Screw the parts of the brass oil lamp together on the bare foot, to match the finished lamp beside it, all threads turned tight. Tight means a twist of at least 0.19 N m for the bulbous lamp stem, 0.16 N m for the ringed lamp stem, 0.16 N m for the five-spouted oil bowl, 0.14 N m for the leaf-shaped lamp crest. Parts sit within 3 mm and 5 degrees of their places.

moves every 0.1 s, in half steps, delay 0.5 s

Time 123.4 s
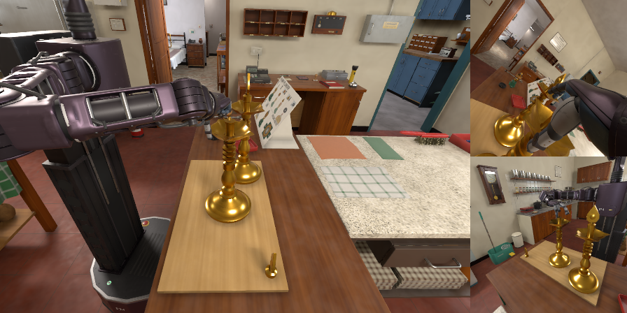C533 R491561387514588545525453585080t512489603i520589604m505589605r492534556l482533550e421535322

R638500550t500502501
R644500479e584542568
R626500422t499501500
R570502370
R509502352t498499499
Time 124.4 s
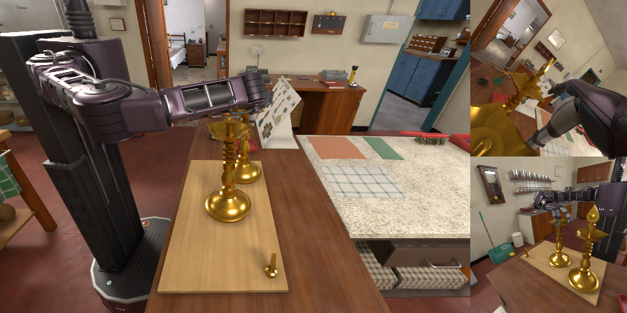C533 R521562402513588545525453585080t513492604i520589604m505589605r492534556l482533550e450539342

R426500635t502500500e492490496
R495500653e562490530
R557500641t502503501e606490557
R614500596t500503501e624498579
R644500541e607510583
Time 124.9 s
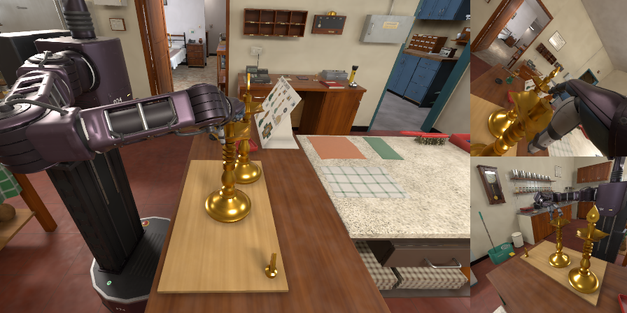C533 R497562383515588545526453584080t511489603i520589604m505589605r492534556l482533550e425541324

R642500469e577514568
R616500411t498500500
R560500365t498499500
R499498352
R430498368t499498499e420504427
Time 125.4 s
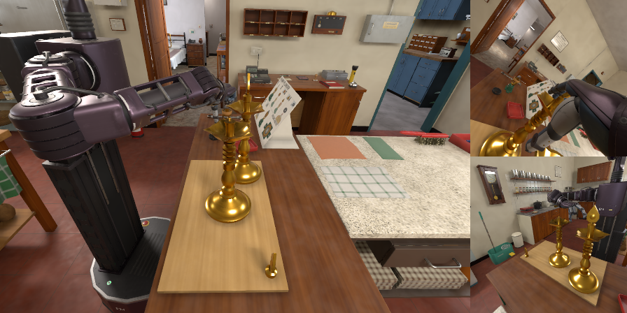C533 R499562414513589545525454585080t515489603i520589604m505589605r492534556l482533550e439539332

R381496407e385496409
R354498476
R354500539
R390500604t502499500
R438500641t502500500e503488500
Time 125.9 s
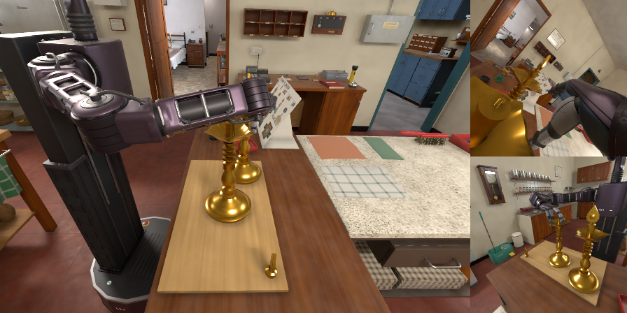C533 R521562393513588545525453584080t512491604i520589604m505589605r492534556l482533550e447543339

R507498654t502502500
R568500635t501503501
R621500589
R646500530t499502501
R638498457t498501500e573510566
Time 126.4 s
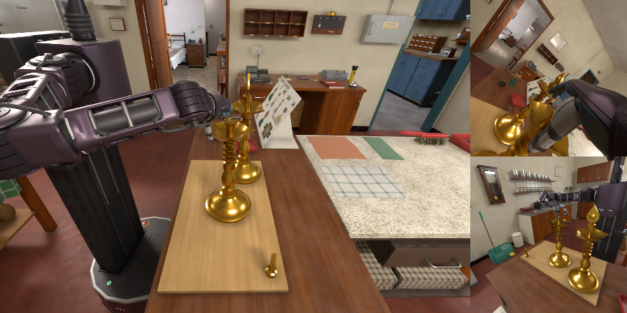C533 R490562389515588544526453585080t512488602i520589604m505589605r492534556l482533550e422542322

R609500401t497500500
R548498363t497498499
R485500354t498497499
R420500375e413500422
R375498419t501498500
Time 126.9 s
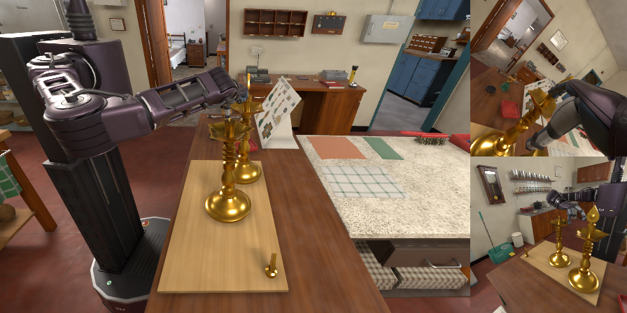C533 R511562414513588545525453585080t515491603i520589604m505589605r492534556l482533550e448543340

R352498487
R357498551t502499500
R396500612e452492477
R447500647t502501500e513488505
R520500650
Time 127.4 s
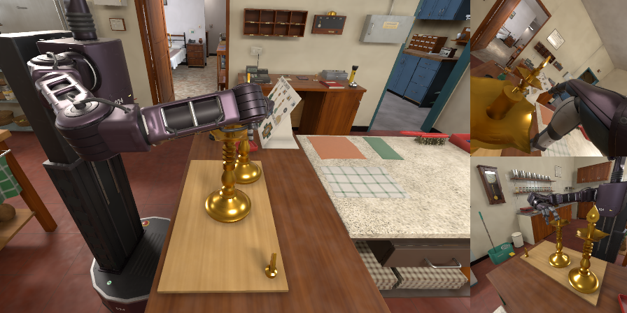C533 R516562385514588545525453584080t511491603i520589604m505589605r492534556l482533550e442544335

R578500629t501503500
R627500577t500503501
R647500519t499503501e599512582
R637500448t499503501e566512563
R601498397t498502500e539502538
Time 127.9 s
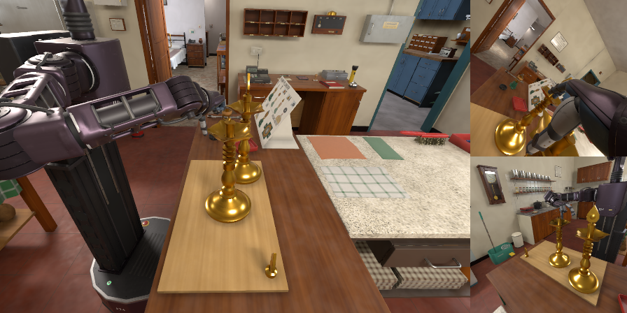C533 R488562398514588544526453585080t513488602i520589604m505589605r492534556l482533550e424542323

R546500377t498498499
R499498384t498496499
R471498413t499495499
R465496446t499496499
R479486481
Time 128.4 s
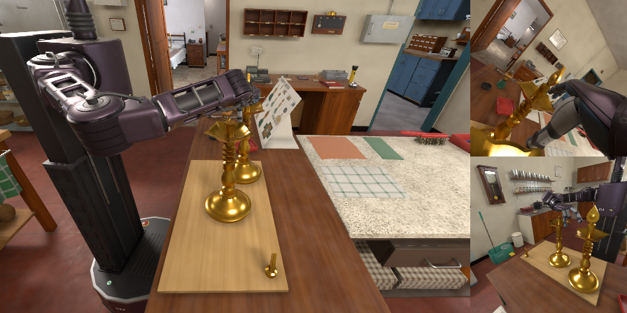C533 R516563411513588545525453585080t515493604i520589604m505589605r492534556l482533550e448544341

R494474499
R502478506t501499500
R501488504
hold
hold
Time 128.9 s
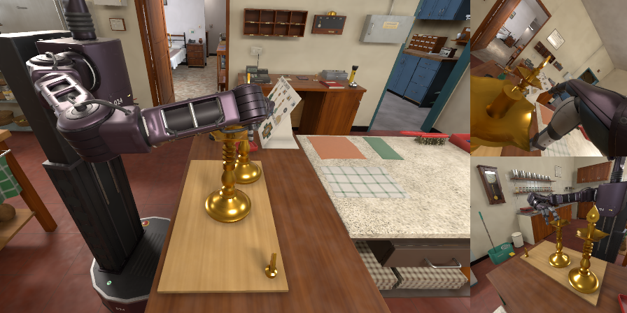C533 R518562387514588545525453584080t512490603i520589604m505589605r492534556l482533550e444545337

hold
R486500500492500503500t500508502i500494501m500495500
R472500498480500507500t500518502i500484501m500488500e484474484
R460504501464500511500i500485501m500488500
R455510509452500514500t500512500i500487500m500488500
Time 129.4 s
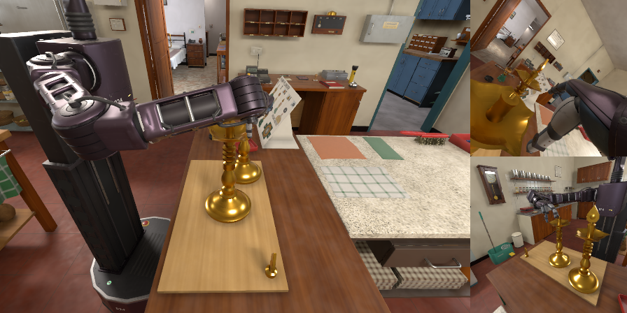C533 R517559386514588545525453585080t513489603i520589604m505589605r492534556l482533550e444543337

R457516518439498518500t500504500i500495500m500489500
R460518523433500520500t500505500i500495500m500495500e517434520
R466518524438500519500m500495500e521424529
R471518521445500516500t500508500i499497500m500499500r500500499e520422535
R479514515458500513500t500501500i500499500m500498500e517436535
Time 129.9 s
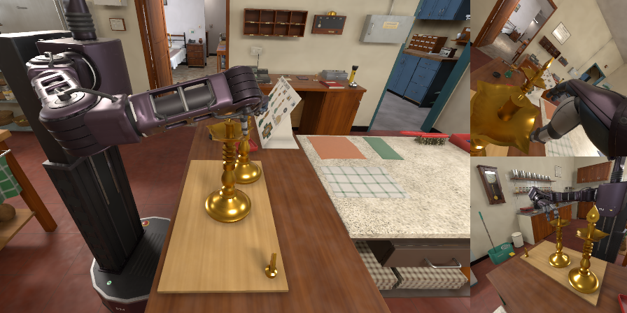C533 R513560385510594534527465590061t513503605i520576605m505579605r492534556l482533550e442539334

R485508510470500509500t500508499i500495500m500495499l500500499e513454530
R493504507483500504500t500498500i501500500m500499500l501500500e507474517
Ri500501500
Rr500500501
hold
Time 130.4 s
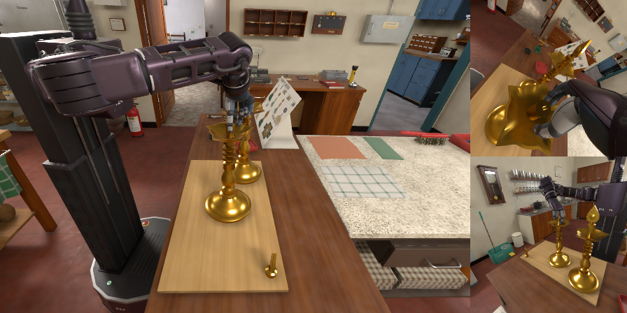C533 R504565388495599484528517594044t513511605i520568605m505569605r492534556l482533550e445523339

hold
hold
Rt500507500i500494500m500494500
Rt500513500i500488500m500488500e497490502
R497498502500502500500i500488500m500488500
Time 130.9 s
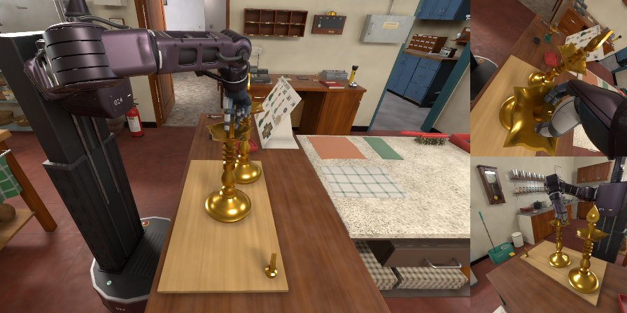C533 R502566389491595470527531591043t513512605i520567605m505567605r492533555l483533550e447517343

Rt500503500i500496500m500497500
R498498504500502500500t500507498i499499499m500500499r500500499l500500499e498492501
Rt502518494i499495498m500496497r500500497l500500498
R500498503500504500500t503526490i498490496m500490495
R499498506500506500500t503524491i499489497m500491496r500500497l501500498
R499498506499510498500t503525491i499487496m500488496l501500498
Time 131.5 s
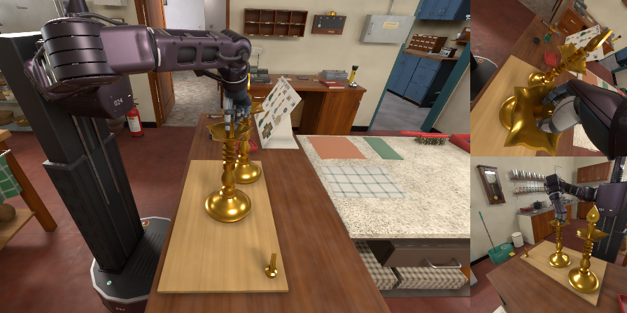C533 R502566388491595471528531591026t513519605i520558606m505557606r492533556l483533550e446516344

R499496506499514498500r500500498
R501496504498530501500i498488497r500500498l500500498
R502496503498546501500r500500498l500500498
R502498503500552500500
R500498503499552498500t505526491r500501498l500501498
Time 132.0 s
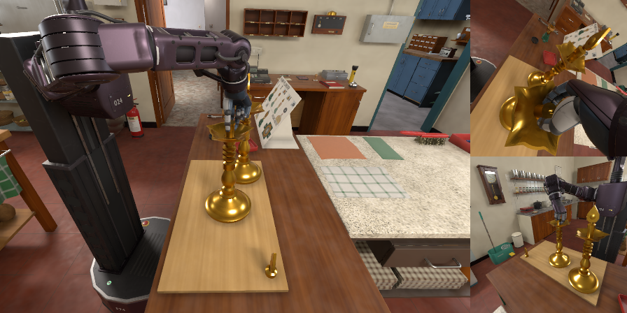C533 R502566388490595471531530590023t512522604i520557605m505558604r492533553l483533548e446515344

R501498502497550500500
R502498503498552501500
R501498502498554501500
R503498500500558500500t506526490r500501499l500501499
R503498500499554498500
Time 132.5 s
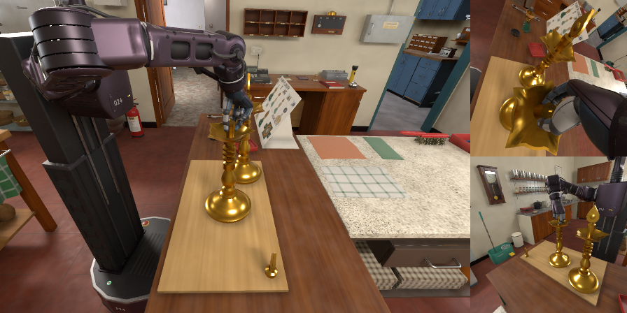C533 R502566388481595477560530574023t512522604i520557605m505558604r492533550l482533545e444513343

R502496499498546501500t509527490i498490497e494476509
R503498500498540501500
R501498502498538501500t512526491r499501499l500501500
R501498502497534500500
R501498502498528501500
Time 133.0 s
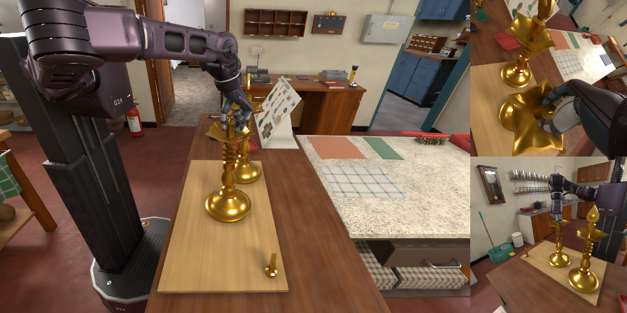C533 R502566388472595488587530540022t509522604i520555605m506557605r492535548l482534543e442509343

R501498502498516501500t513526490i498489497m499487495
hold
Rt515526490
hold
hold
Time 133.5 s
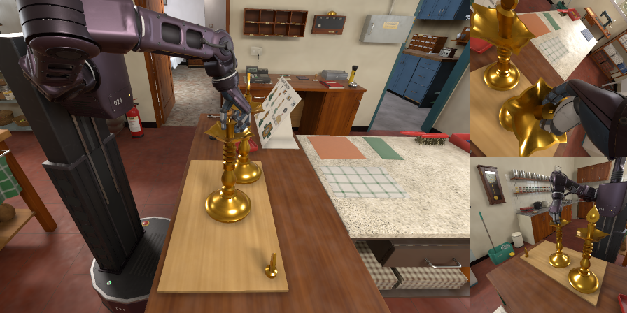C533 R502566388470595496594530515022t508522604i521556605m506557605r491536547l482535543e442505344

R501498504498516501500
R501498502498528501500t515527489i496488496
R501498502498536501500
R501498502497538502500
R501498502498538504500t516527489e503480518
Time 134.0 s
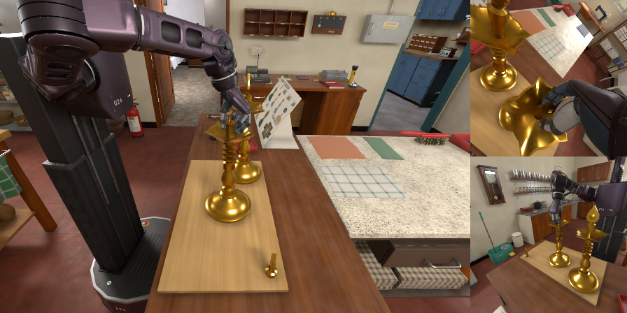C533 R502566388470595497595530510022t509522604i522556605m506557605r491536547l482536543e441505345

R501498504500534503500m499490496
R500498507498522501500
R500498510498510501500i498485495m500497499
R502498510t512525490i498484495m500500501
hold
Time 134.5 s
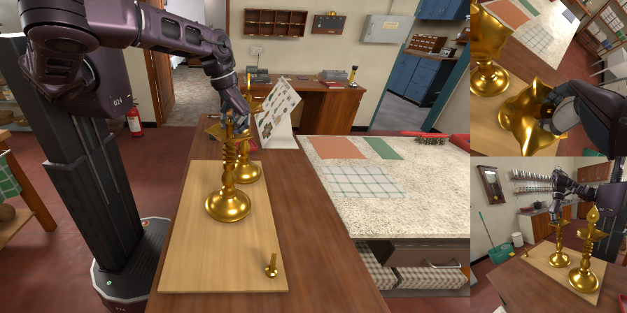C533 R502566387470595505595530487021t510522604i520557605m505555604r491536547l482536543e441503346

hold
hold
R503500508500514503500
R502500506500528503500
R503500505500538500500
